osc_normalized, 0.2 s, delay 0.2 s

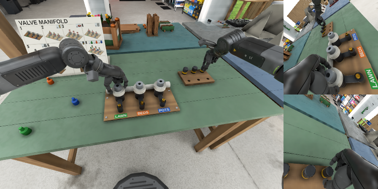R 674 -451 53, 0 0 -100, 92 -39 0, 27, tips 15 18 124, 15 76 125, 6 44 74, -10 40 66, -22 39 59. L 504 59 78, 0 0 -100, -44 90 0, 33, tips 15 -14 124, 16 -79 125, 7 -45 63, -10 -43 56, -22 -41 51. Base. Head -6 41. Camera 139 -10 443, 66 -7 -75, -10 -100 1

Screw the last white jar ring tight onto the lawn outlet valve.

[0.003, 0.000, -0.002, 0.000, 0.000, 0.000, 0.44, 0.000, 0.000, 0.000, 0.000, 0.000, 0.000, 0.000, 0.000, 0.000, 0.000, 0.000, 0.000, 0.000, 0.000, 0.000, 0.002, 0.001, 0.000, -0.001, -0.003, -0.013, 0.63, 0.000, 0.000, 0.000, 0.000, 0.000, 0.000, 0.000, 0.000, 0.000, 0.000, 0.000, 0.000, 0.000, 0.000, 0.000, 0.000, 0.000, 0.000, 0.000, 0.000]
